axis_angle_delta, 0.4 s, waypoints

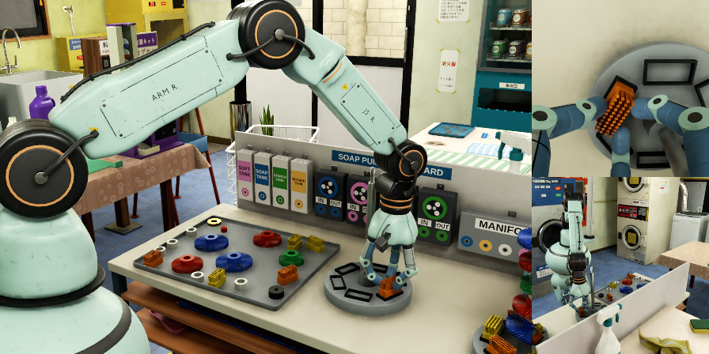R 489 -313 812, -1 3 -100, 38 93 3, 24, tips 0 -22 146, 16 10 145, -16 10 145. Base. Camera -434 -653 1359, 78 53 -33, 56 -83 -2

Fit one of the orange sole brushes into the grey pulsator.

position: 0.0 0.0 -0.6; rotation: -0.13 -0.69 -0.71 0.1; gripper: 0.9; thumb: 0.0 0.5 -0.2; index: 0.0 -0.3 -0.1; middle: -0.1 -0.3 0.0
base: 0.0 0.0 0.0
